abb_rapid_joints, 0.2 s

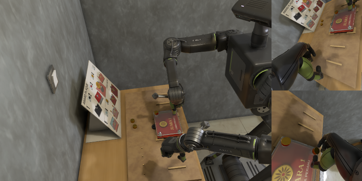R joints 90 8 -111 95 -85 105 10, 383 -73 48, 0 2 -100, -24 -97 -2, 16, tips 17 25 107, 17 69 108, 6 43 74, -10 40 66, -21 39 60. L joints 113 75 -123 110 105 -42 -21, 450 295 130, 0 -1 -100, -69 73 -1, 21, tips 17 -21 107, 17 -72 108, 6 -44 74, -10 -40 67, -22 -39 60. Torso joints 420. Base. Camera 550 970 992, 2 -80 -59, -99 6 -11
T_ROB_R: MoveAbsJ [89.8,8.0,-111.0,94.7,-85.4,104.5,10.3], vmax, fine, tool0;
T_ROB_R: g_MoveTo 16.4;
T_ROB_R: Set_thumb [16.9,24.8,106.6];
T_ROB_R: Set_index [17.1,69.1,107.9];
T_ROB_R: Set_middle [5.8,43.2,74.3];
T_ROB_R: Set_ring [-10.0,40.1,65.9];
T_ROB_R: Set_little [-21.5,39.0,59.5];
T_ROB_L: MoveAbsJ [113.1,74.8,-123.5,109.7,105.0,-41.6,-20.6], vmax, fine, tool0;
T_ROB_L: g_MoveTo 21.3;
T_ROB_L: Set_thumb [16.9,-21.3,106.7];
T_ROB_L: Set_index [16.6,-71.7,108.0];
T_ROB_L: Set_middle [6.4,-43.5,74.2];
T_ROB_L: Set_ring [-9.9,-40.3,66.5];
T_ROB_L: Set_little [-21.6,-38.9,60.0];
Set_torso [420.4];
Set_base [0.0,0.0,0.0];

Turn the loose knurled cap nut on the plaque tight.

T_ROB_R: MoveAbsJ [93.2,8.3,-115.2,106.1,-98.5,101.6,-6.1], vmax, fine, tool0;
T_ROB_R: g_MoveTo 16.3;
T_ROB_R: Set_thumb [16.9,24.9,106.6];
T_ROB_R: Set_index [17.1,69.2,107.9];
T_ROB_R: Set_middle [5.7,43.1,74.3];
T_ROB_R: Set_little [-20.9,39.1,58.9];
T_ROB_L: MoveAbsJ [113.1,74.7,-123.5,109.7,105.0,-41.5,-20.6], vmax, fine, tool0;
T_ROB_L: g_MoveTo 21.6;
T_ROB_L: Set_thumb [17.4,-21.4,106.5];
T_ROB_L: Set_middle [6.4,-43.5,74.3];
T_ROB_L: Set_ring [-10.0,-40.4,66.8];
T_ROB_L: Set_little [-21.1,-39.0,60.2];
Set_base [0.0,-0.2,0.0];
